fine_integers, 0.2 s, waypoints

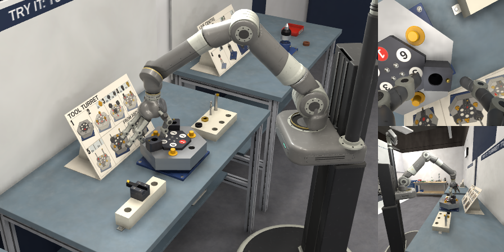R 655 -113 953, 3 1 -100, 91 42 4, 67, tips 0 -47 176, 30 122 160, 0 44 178, -30 121 160. Base. Camera 699 1713 2133, -9 -84 -53, -99 10 1
65466,-11334,95281,16799,26270,442,6736,0,-4660,17581,3034,12187,15953,0,4406,17812,-3034,12065,16022,0,0,0

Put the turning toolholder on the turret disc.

66292,-8198,97070,15994,26778,452,6616,0,-4654,17580,3034,12428,15754,0,4297,17813,-3034,12408,15794,29,0,-2
